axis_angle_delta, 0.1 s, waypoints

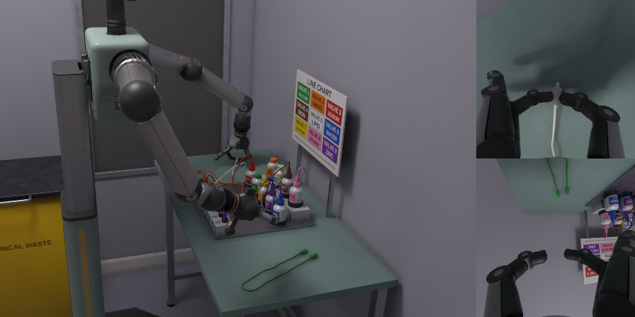R 423 -505 228, 86 20 -47, -23 97 -1, 24, tips 0 -22 129, 23 99 132, 0 20 131, -23 102 129. L 616 373 22, -1 24 -97, 87 -48 -13, 6, tips 0 14 128, 23 -88 140, 0 -10 130, -23 -95 136. Base. Camera -143 -1787 993, 31 87 -39, 95 -32 3

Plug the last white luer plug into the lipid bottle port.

right position: 0.0 0.0 0.0; rotation: -0.80 0.53 -0.27 0.1; gripper: 2.4; thumb: 0.0 0.0 0.0; index: 0.0 0.4 -0.4; middle: 0.0 0.0 0.0; ring: 0.0 -0.1 0.0
left position: -0.1 0.0 1.1; rotation: -0.07 0.04 1.00 0.6; gripper: 0.0; thumb: 0.0 -0.6 -0.3; index: 0.0 -0.1 -0.1; middle: 0.0 1.1 -0.5; ring: 0.0 0.6 0.4
base: 0.0 0.0 0.0
